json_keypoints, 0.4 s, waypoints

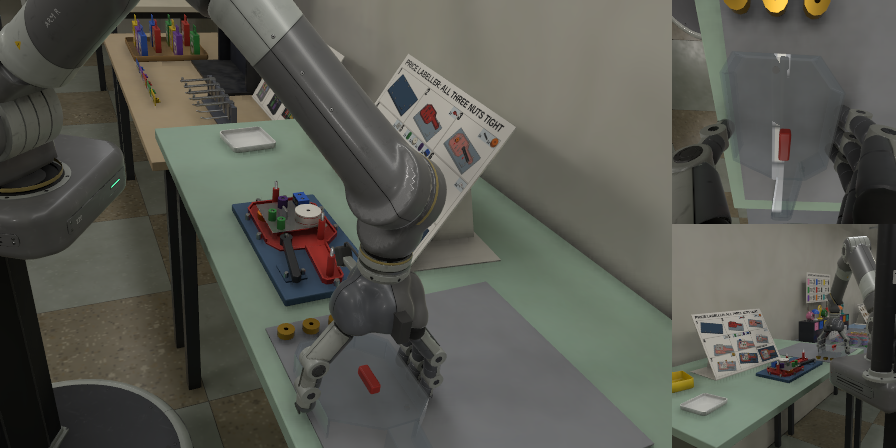R 628 -214 895, 0 0 -100, 86 50 0, 130, tips 0 -80 177, 30 74 179, 0 73 178, -30 73 178. Base. Camera 608 -770 1450, -6 86 -51, 99 12 9
{"arm": {"points": [628.5, -213.3, 1015.4, 563.4, -251.3, 895.7, 693.0, -175.8, 895.2], "thumb": [0.0, -80.0, 176.6], "index": [30.3, 74.4, 179.0], "middle": [0.0, 73.1, 178.0], "ring": [-30.3, 73.4, 178.5]}, "base": [0.0, 0.0, 0.000]}

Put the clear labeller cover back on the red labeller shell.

{"arm": {"points": [629.1, -213.5, 1040.8, 571.7, -246.9, 920.9, 686.3, -180.3, 920.7], "thumb": [0.0, -57.9, 178.9], "index": [30.3, 62.1, 180.1], "middle": [0.0, 59.1, 179.2], "ring": [-30.3, 59.2, 179.5]}}
